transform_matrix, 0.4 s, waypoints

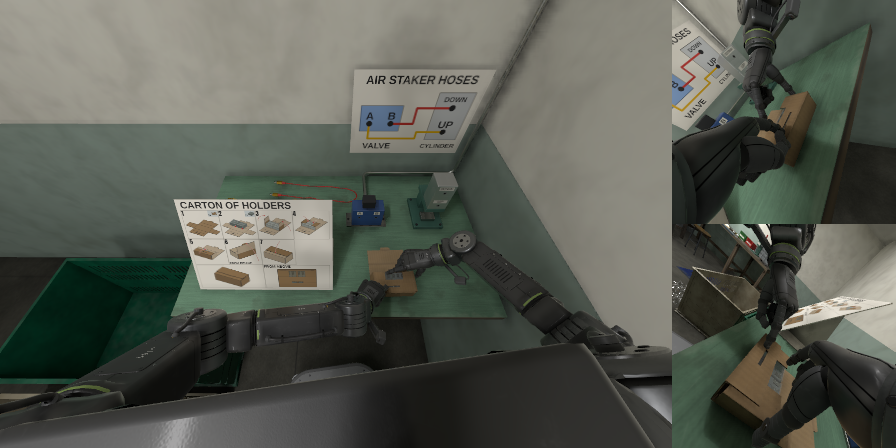R 395 -255 45, 3 22 -97, 13 97 23, 61, tips 13 -10 103, 13 89 104, 5 36 63, -8 34 56, -18 33 50. L 327 -148 39, 7 -7 -99, -72 69 -10, 0, tips 28 -66 79, 24 -92 102, 4 -34 54, -8 -32 49, -18 -32 46. Base. Camera 124 -11 740, 57 -7 -82, -12 -99 0
right matrix: -0.991 0.127 0.032 0.395 0.131 0.966 0.224 -0.255 -0.002 0.226 -0.974 0.045; gripper: 0.061; thumb: 0.013 -0.010 0.103; index: 0.013 0.089 0.104; middle: 0.005 0.036 0.063; ring: -0.008 0.034 0.056; little: -0.018 0.033 0.050
left matrix: -0.690 -0.720 0.075 0.327 -0.724 0.686 -0.072 -0.148 0.000 -0.104 -0.995 0.039; gripper: 0.000; thumb: 0.028 -0.066 0.079; index: 0.024 -0.092 0.102; middle: 0.004 -0.034 0.054; ring: -0.008 -0.032 0.049; little: -0.018 -0.032 0.046
base: 0.000 0.000 0.000

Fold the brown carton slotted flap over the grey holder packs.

right matrix: -0.991 0.127 0.032 0.397 0.131 0.966 0.222 -0.243 -0.003 0.224 -0.974 0.044; gripper: 0.060; index: 0.013 0.088 0.104; middle: 0.006 0.036 0.063; ring: -0.008 0.033 0.055
left matrix: -0.687 -0.723 0.069 0.327 -0.726 0.685 -0.055 -0.146 -0.008 -0.088 -0.996 0.036; thumb: 0.027 -0.066 0.080; index: 0.022 -0.082 0.105
base: 0.000 0.000 0.001
